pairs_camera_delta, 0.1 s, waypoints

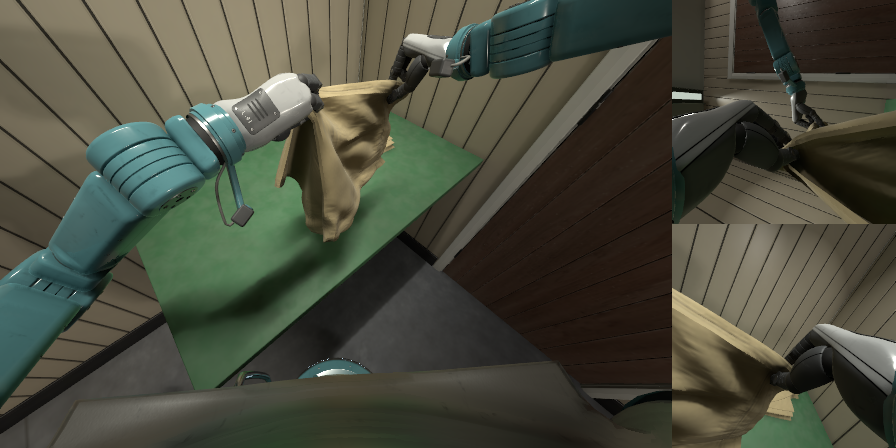R 111 -265 452, -37 27 89, -27 -95 17, 0, tips 16 37 125, 16 52 126, 6 45 62. L -40 -176 339, 25 -46 85, -77 43 47, 1, tips 18 -36 124, 21 -54 126, 4 -50 126. Base. Head -4 54. Camera 551, 0 -58 -81

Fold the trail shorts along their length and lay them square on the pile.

R: position x=+10 y=-18 z=-13 rotation rx=+1.3 ry=+5.9 rz=-4.7 grip=+1 thumb thumb_x=+4 thumb_y=+34 thumb_z=-17 index index_x=+8 index_y=-33 index_z=-19 middle middle_x=+0 middle_y=+0 middle_z=+0 | L: position x=+3 y=+6 z=+20 rotation rx=-1.2 ry=-8.4 rz=-10.1 grip=-1 thumb thumb_x=+1 thumb_y=-32 thumb_z=-15 index index_x=-2 index_y=+22 index_z=-11 middle middle_x=+1 middle_y=+11 middle_z=-7 | base forward=+0 left=+1 turn_left=-0.1
